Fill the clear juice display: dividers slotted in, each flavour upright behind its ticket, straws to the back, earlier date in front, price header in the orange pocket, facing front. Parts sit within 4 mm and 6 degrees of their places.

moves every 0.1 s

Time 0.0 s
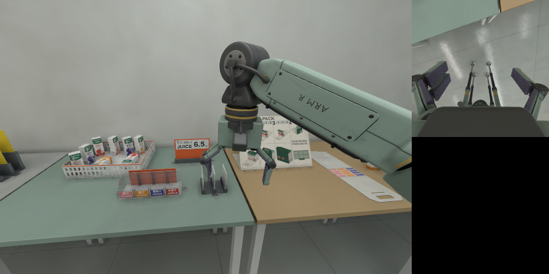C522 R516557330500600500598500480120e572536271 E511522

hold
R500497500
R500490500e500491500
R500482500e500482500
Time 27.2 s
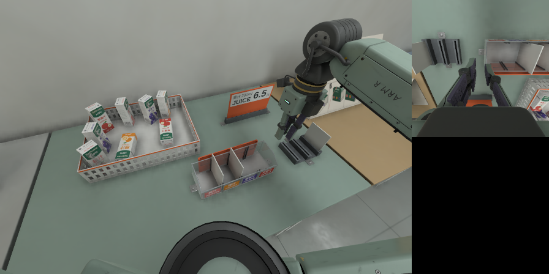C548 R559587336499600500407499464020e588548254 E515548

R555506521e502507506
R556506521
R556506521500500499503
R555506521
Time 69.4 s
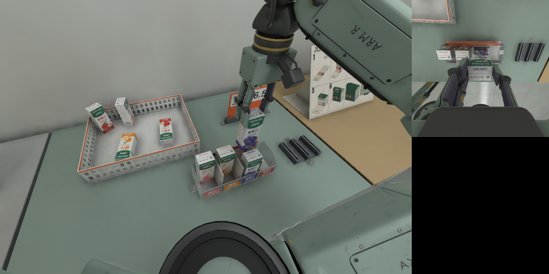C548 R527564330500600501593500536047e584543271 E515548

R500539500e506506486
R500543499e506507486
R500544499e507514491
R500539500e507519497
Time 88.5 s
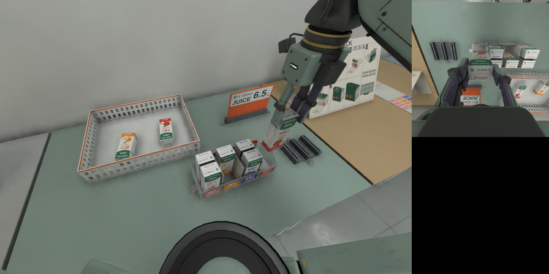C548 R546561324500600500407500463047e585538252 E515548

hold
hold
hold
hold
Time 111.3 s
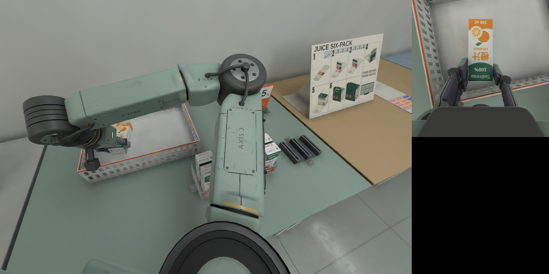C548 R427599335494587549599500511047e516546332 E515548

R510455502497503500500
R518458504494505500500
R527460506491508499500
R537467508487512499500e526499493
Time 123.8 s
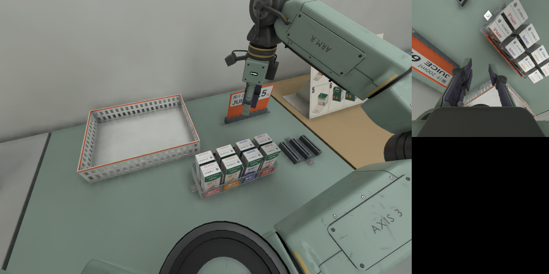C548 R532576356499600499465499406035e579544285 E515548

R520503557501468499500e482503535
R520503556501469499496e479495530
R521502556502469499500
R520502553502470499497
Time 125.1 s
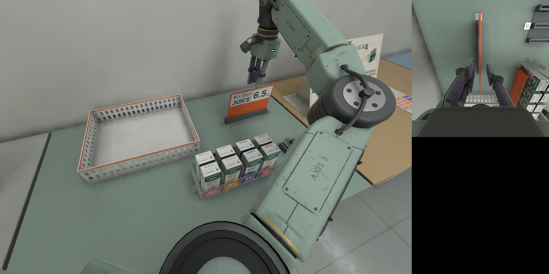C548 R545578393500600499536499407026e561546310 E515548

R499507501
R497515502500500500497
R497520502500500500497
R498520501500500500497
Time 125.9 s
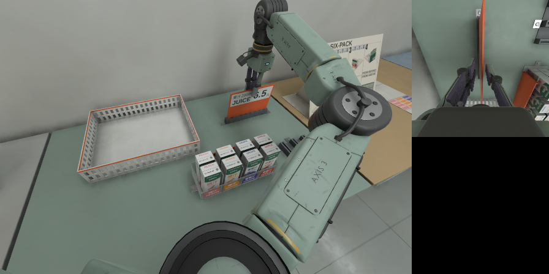C548 R544589394500600500536499407022e564551310 E515548

hold
R500499500500500500478
hold
hold
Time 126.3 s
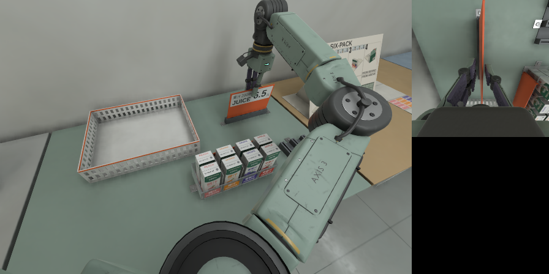C548 R544589394500600500536500407015e564551310 E515548

hold
hold
hold
hold
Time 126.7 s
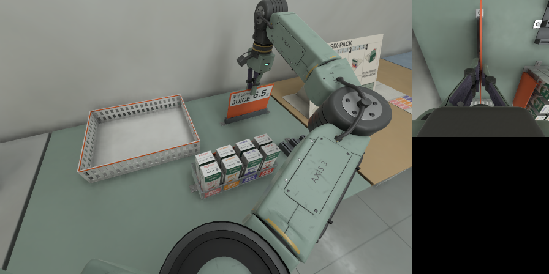C548 R544589394500600500536500407002e564551310 E515548

hold
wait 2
R500488500
R500475500
R499464498
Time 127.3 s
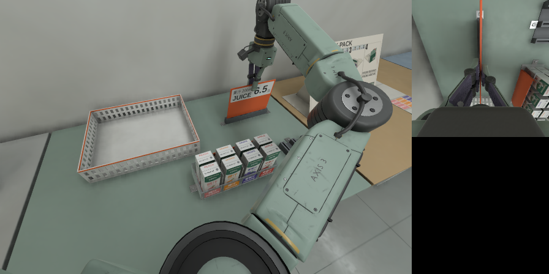C548 R544582394500600500536500407002e563549310 E515548

R497462494
R491463486
R485467477500500501500
R479478466
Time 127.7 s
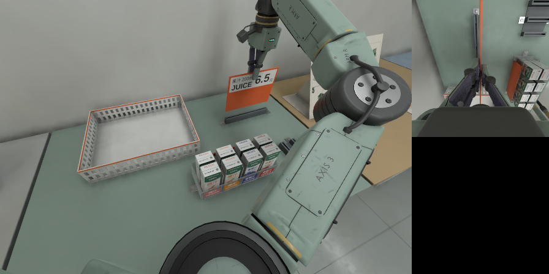C548 R540568387500600500536500407002e561541308 E515548

R473488458499500502500
R471496455
R470499453498500502500
R470500453498500502500
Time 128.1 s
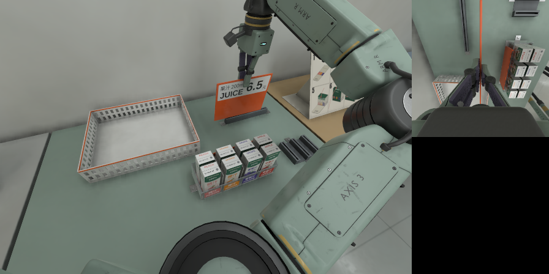C548 R528566369498600500536500407002e569540297 E515548

R469500451
R470499451499500502500
R474499451499500503500
R485500449
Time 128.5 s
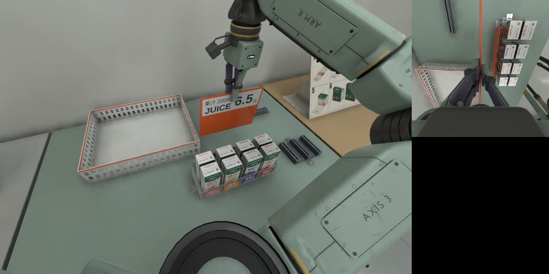C548 R518565351497600500536501407002e574539288 E515548

R495501449
R504500458498500501500
R509500470
R507500485
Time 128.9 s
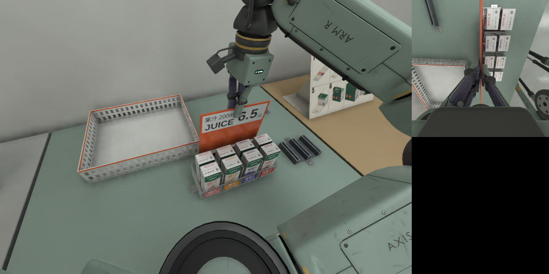C548 R518565333495600498536500407002e580540278 E515548

R503501494
hold
hold
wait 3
R501504500
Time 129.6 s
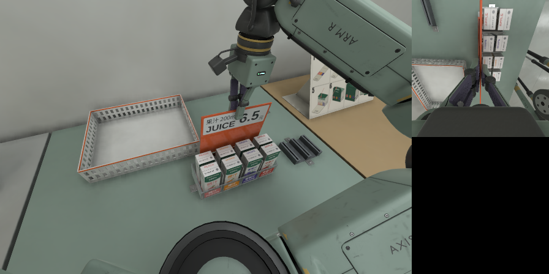C548 R519565332495600498536500407002e581541276 E515548

R501507500
R500507500
R500505500
R500503502
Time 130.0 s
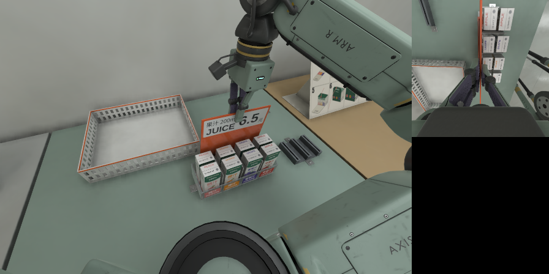C548 R519568332495600498536500407002e582542276 E515548

R500501504
R500501504
R502501502
R502504500
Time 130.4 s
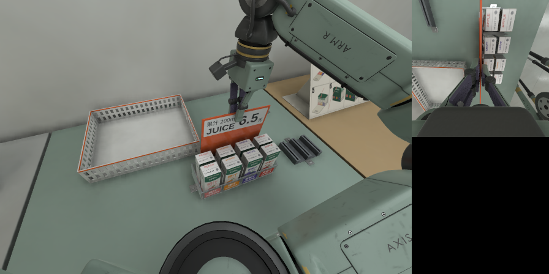C548 R519569334495600498536499407002e582543277 E515548

R501507499
R500510499e502502496
R499511499501500499500
R497513498501500498500
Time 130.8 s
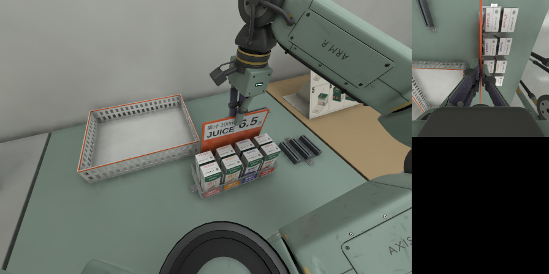C548 R519572333495600498536500407002e582544276 E515548

R496516497501500497500
R496515498501500497500
R497512498501500497500
R498508499
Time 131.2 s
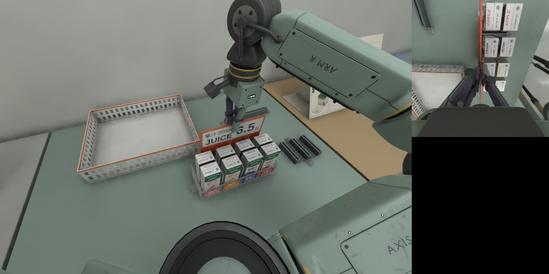C548 R518578333499600500536500407002e583544276 E515548

R499505500
hold
hold
R500500500500500500510
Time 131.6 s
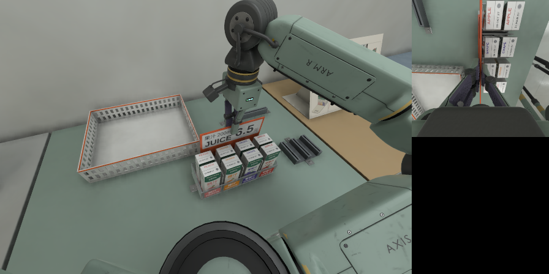C548 R517579332500600500536500407002e583545276 E515548

hold
hold
hold
R500498500500500500508
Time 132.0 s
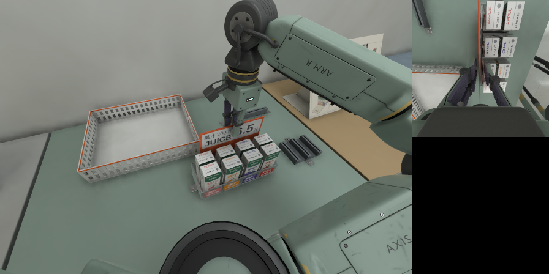C548 R517579332500600500536500407016e583545276 E515548

R500487500
R502474501500500500515
R514470505
R528475510500500500515e501494491
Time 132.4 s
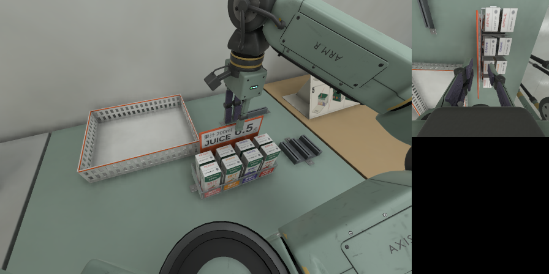C548 R518572333500600500536500407031e581542276 E515548

R542487516e503492481
R551495520500500500511e504496481
R555499521e505502486
R554501521500500500511e502497488
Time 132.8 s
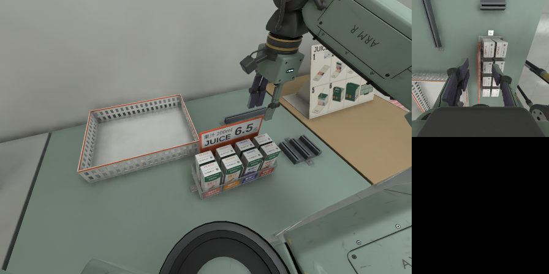C548 R536567340500600500536500407048e583541270 E515548

R554501521e500495491
R553500520501500499507
R544500517
R532501512
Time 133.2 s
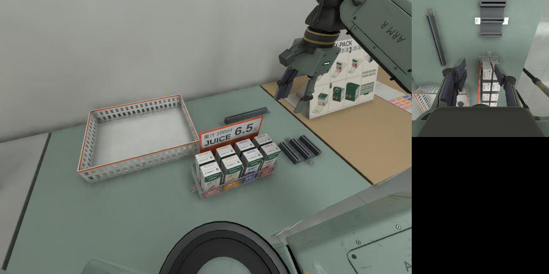C548 R558567348499600500536500407060e583540268 E515548

R516501507
R505500503
R500500501
hold
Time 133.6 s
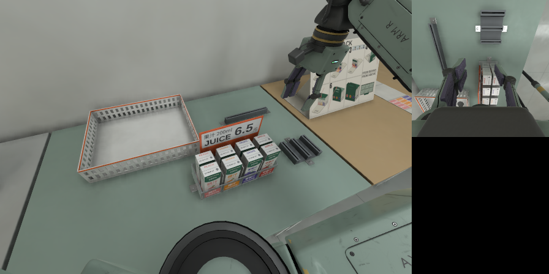C548 R564568350500600500536500407060e583541269 E515548

hold
hold
hold
hold
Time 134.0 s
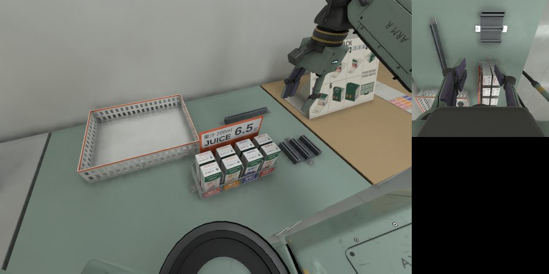C548 R564568350500600500536500407060e583541269 E515548

hold
hold
hold
hold
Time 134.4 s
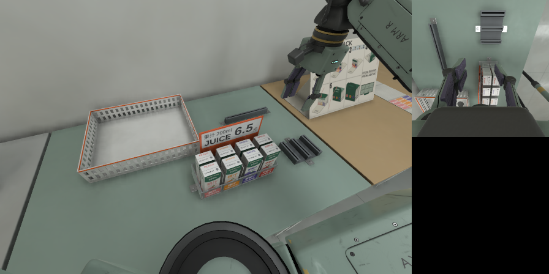C548 R564568350500600500536500407060e583541269 E515548

done
